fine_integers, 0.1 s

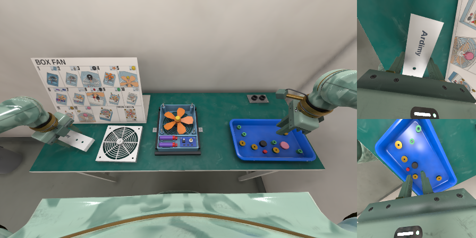R 366 -390 141, 0 0 -100, 91 -42 0, 23. L 384 454 49, 0 -1 -100, 93 -37 0, 56. Base. Camera 152 -1 564, 53 -1 -85, -2 -100 0
36607,-38973,14117,26489,16828,34,2342,38425,45420,4903,25914,17646,-10,5596,0,0,0

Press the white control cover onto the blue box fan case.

36629,-38983,14095,26490,16832,56,2342,38110,39388,6408,25558,18234,-132,4604,-4,3,1
